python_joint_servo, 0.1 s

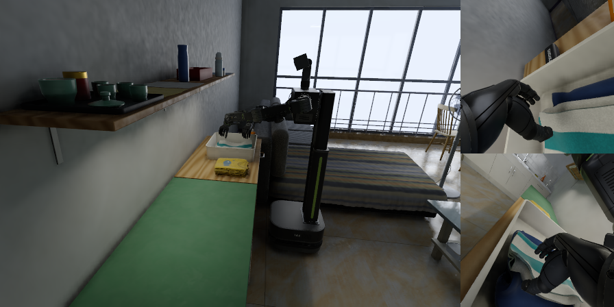R joints 29 38 -42 107 -108 63 145, 455 -73 891, 4 14 -99, 24 96 15, 52, tips 13 7 104, 17 72 105, 3 72 105, -11 72 102, -23 73 91. L joints 74 -2 -92 40 84 -41 -21, 652 -69 886, 11 12 -99, -51 86 4, 53, tips 12 -7 104, 18 -72 105, 3 -72 105, -11 -71 102, -24 -74 91. Torso joints 764. Base. Camera 279 1963 1500, 15 -93 -35, -99 -16 2
right.servo_j([0.510, 0.657, -0.740, 1.871, -1.892, 1.096, 2.537])
right.gripper.move(0.052)
right.move_thumb(0.013, 0.007, 0.104)
right.move_index(0.017, 0.072, 0.105)
right.move_middle(0.003, 0.072, 0.105)
right.move_ring(-0.011, 0.072, 0.102)
right.move_little(-0.023, 0.073, 0.091)
left.servo_j([1.294, -0.030, -1.608, 0.696, 1.469, -0.721, -0.372])
left.gripper.move(0.053)
left.move_thumb(0.012, -0.007, 0.104)
left.move_index(0.018, -0.072, 0.105)
left.move_middle(0.003, -0.072, 0.105)
left.move_ring(-0.011, -0.071, 0.102)
left.move_little(-0.024, -0.074, 0.091)
torso.move(0.764)
base.move(0.000, 0.000, 0.000)

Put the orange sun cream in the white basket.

right.servo_j([0.577, 0.651, -0.797, 1.899, -1.942, 1.217, 2.603])
right.move_middle(0.003, 0.072, 0.106)
right.move_little(-0.023, 0.073, 0.092)
left.servo_j([1.307, 0.011, -1.626, 0.750, 1.447, -0.754, -0.321])
left.move_thumb(0.012, -0.006, 0.104)
left.move_index(0.018, -0.071, 0.105)
